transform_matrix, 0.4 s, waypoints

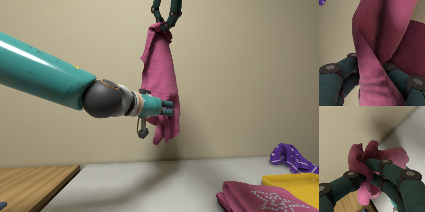R 625 -72 568, 64 1 -77, -52 -74 -43, 0, tips 0 -12 143, 12 -1 145, -12 0 146. L 637 -81 298, 75 -65 -11, 66 75 1, 0, tips 0 10 146, 12 -6 147, -12 -5 147. Base. Head -6 0. Camera 198 -9 310, 99 -10 0, -10 -99 0
right matrix: 0.571 -0.520 0.635 0.625 -0.677 -0.736 0.005 -0.072 0.465 -0.433 -0.772 0.568; gripper: 0.000; thumb: 0.000 -0.012 0.143; index: 0.012 -0.001 0.145; middle: -0.012 0.000 0.146
left matrix: -0.074 0.657 0.750 0.637 0.076 0.754 -0.653 -0.081 -0.994 0.009 -0.105 0.298; gripper: 0.000; thumb: 0.000 0.010 0.146; index: 0.012 -0.006 0.147; middle: -0.012 -0.005 0.147
base: 0.000 0.000 0.000
head: -0.101 0.000

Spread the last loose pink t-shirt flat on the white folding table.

right matrix: 0.570 -0.521 0.635 0.625 -0.677 -0.736 0.005 -0.072 0.465 -0.433 -0.772 0.568; thumb: 0.000 0.012 0.130; index: 0.012 -0.019 0.133; middle: -0.012 -0.021 0.133
left matrix: -0.138 0.704 0.697 0.627 0.162 0.710 -0.685 -0.047 -0.977 0.019 -0.212 0.324; thumb: 0.000 -0.022 0.126; index: 0.012 0.020 0.133; middle: -0.012 0.020 0.133
